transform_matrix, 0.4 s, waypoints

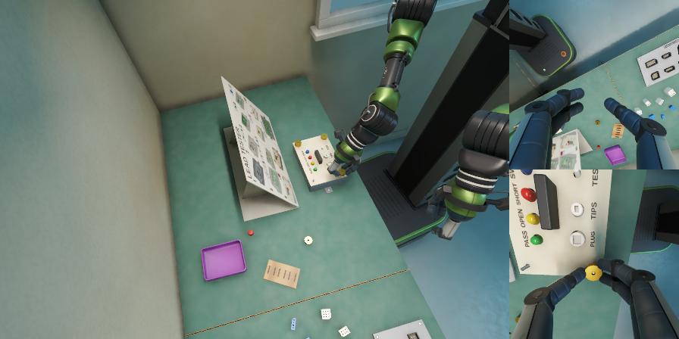R 416 37 64, 0 0 -100, -100 -1 0, 15, tips 0 -20 145, 12 12 146, -12 13 146. L 389 330 268, 0 0 -100, 65 76 0, 29, tips 0 23 145, 12 -22 147, -12 -23 147. Base. Camera 810 422 926, -13 -51 -85, -92 38 -9
right matrix: 0.007 -1.000 0.001 0.416 -1.000 -0.007 0.002 0.037 -0.002 -0.001 -1.000 0.064; gripper: 0.015; thumb: 0.000 -0.020 0.145; index: 0.012 0.012 0.146; middle: -0.012 0.013 0.146
left matrix: -0.759 0.651 0.003 0.389 0.651 0.759 0.003 0.330 0.000 0.005 -1.000 0.268; gripper: 0.029; thumb: 0.000 0.023 0.145; index: 0.012 -0.022 0.147; middle: -0.012 -0.023 0.147
base: 0.000 0.000 0.000

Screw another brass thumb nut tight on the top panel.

right matrix: -0.750 -0.662 0.000 0.416 -0.662 0.750 0.001 0.038 0.000 0.001 -1.000 0.064; gripper: 0.000; thumb: 0.000 -0.006 0.140; index: 0.012 0.004 0.143; middle: -0.012 0.003 0.142
left matrix: -0.759 0.651 0.003 0.389 0.651 0.759 0.004 0.330 0.000 0.005 -1.000 0.268; middle: -0.012 -0.022 0.147
